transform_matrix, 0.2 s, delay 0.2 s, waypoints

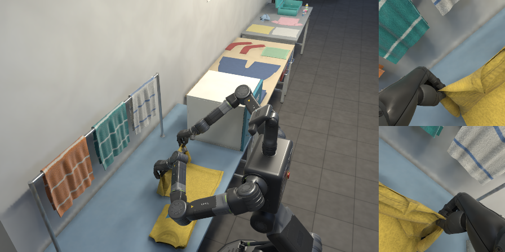R 575 -236 154, 14 1 -99, 99 3 14, 0, tips 15 40 124, 21 51 126, 4 48 126, -13 47 122, -28 49 109. L 570 37 147, 13 0 -99, -99 4 -13, 0, tips 12 -45 123, 22 -50 126, 2 -54 127, -13 -47 122, -28 -49 109. Base. Camera -150 1191 1439, 35 -74 -58, -91 -41 -2
right matrix: -0.033 0.989 0.143 0.575 0.999 0.033 0.007 -0.236 0.002 0.144 -0.990 0.154; gripper: 0.000; thumb: 0.015 0.040 0.124; index: 0.021 0.051 0.126; middle: 0.004 0.048 0.126; ring: -0.013 0.047 0.122; little: -0.028 0.049 0.109
left matrix: -0.039 -0.990 0.134 0.570 -0.999 0.039 -0.004 0.037 -0.002 -0.134 -0.991 0.147; gripper: 0.000; thumb: 0.012 -0.045 0.123; index: 0.022 -0.050 0.126; middle: 0.002 -0.054 0.127; ring: -0.013 -0.047 0.122; little: -0.028 -0.049 0.109
base: 0.000 0.000 0.000

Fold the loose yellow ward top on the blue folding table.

right matrix: -0.031 0.988 0.148 0.591 1.000 0.030 0.006 -0.236 0.001 0.148 -0.989 0.139; thumb: 0.022 0.084 0.097; index: 0.018 0.023 0.112; middle: 0.005 0.035 0.118; little: -0.028 0.050 0.109
left matrix: -0.036 -0.989 0.145 0.588 -0.999 0.036 -0.001 0.038 -0.004 -0.145 -0.989 0.136; thumb: 0.021 -0.086 0.096; index: 0.018 -0.023 0.111; middle: 0.005 -0.036 0.118; ring: -0.013 -0.048 0.122; little: -0.027 -0.050 0.109
base: 0.001 0.000 0.000
